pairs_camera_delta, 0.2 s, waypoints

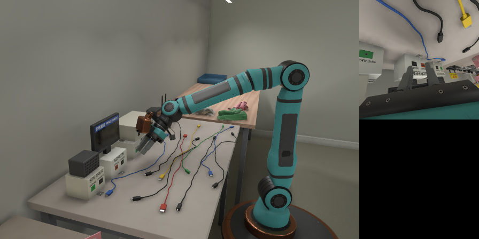R -169 136 1214, -60 78 -16, 57 28 -77, 31. Camera 602, 4 -95 -31

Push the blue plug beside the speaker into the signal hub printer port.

position x=-22 y=+21 z=-62 rotation rx=-0.1 ry=-5.8 rz=-1.6
